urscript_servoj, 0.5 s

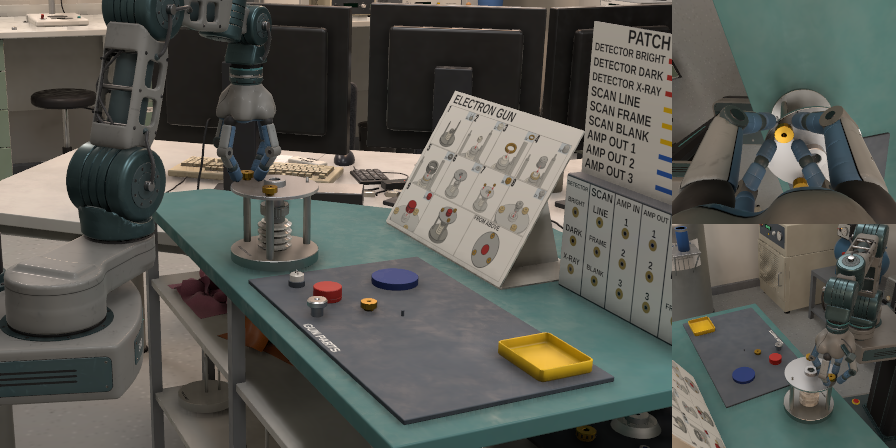R joints -59 7 10 97 0 73 96, 364 433 158, 0 0 -100, 73 -69 0, 36, tips 0 -27 157, 28 0 158, 0 28 158, -28 0 157. Torso joints 586. Base. Camera 217 -1446 625, 16 94 -29, 99 -16 2
servoj([-1.0363, 0.1157, 0.1707, 1.7003, -0.0024, 1.2720, 1.6806])
rq_move(198)
set_thumb([0.000, -0.027, 0.157])
set_index([0.028, 0.000, 0.158])
set_middle([0.000, 0.028, 0.158])
set_ring([-0.028, 0.000, 0.157])
set_torso([0.586])
set_base([0.000, 0.000, 0.0000])

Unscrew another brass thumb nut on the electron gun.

servoj([-1.1443, 0.2656, 0.1810, 1.6896, 0.0108, 1.2689, 2.4454])
set_thumb([0.000, -0.028, 0.157])
set_ring([-0.028, 0.000, 0.158])
set_base([0.000, 0.000, 0.0003])
